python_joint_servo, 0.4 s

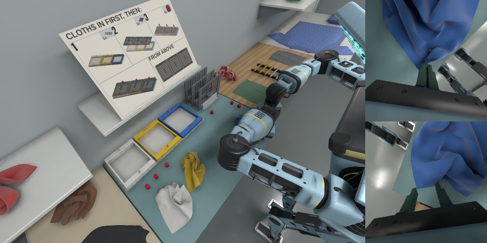R joints 110 40 -100 115 81 -80 -55, 428 -160 45, -1 -1 -100, 75 66 -1, 45. L joints 112 15 -103 110 83 -79 31, 386 13 45, 0 2 -100, -90 -43 -1, 2. Torso joints 427. Base. Camera 282 596 821, 50 -42 -76, -71 -69 -9
right.servo_j([1.912, 0.702, -1.748, 2.015, 1.417, -1.398, -0.966])
right.gripper.move(0.045)
left.servo_j([1.952, 0.264, -1.794, 1.916, 1.449, -1.385, 0.548])
left.gripper.move(0.002)
torso.move(0.427)
base.move(0.000, 0.000, 0.000)

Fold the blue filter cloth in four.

right.servo_j([1.885, 0.699, -1.760, 2.004, 1.384, -1.377, -0.963])
left.gripper.move(0.000)
